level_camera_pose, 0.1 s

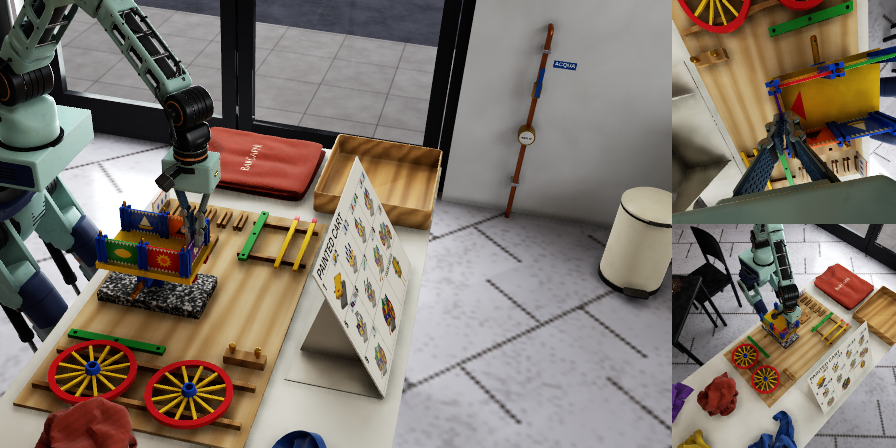R -219 897 1225, 0 100 0, -98 0 19, 3. Base. Camera 1070, 4 57 82, 100 -7 0
R445724556500600500402500519003 B500500500

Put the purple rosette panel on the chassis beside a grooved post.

R445725556500600500402500519000
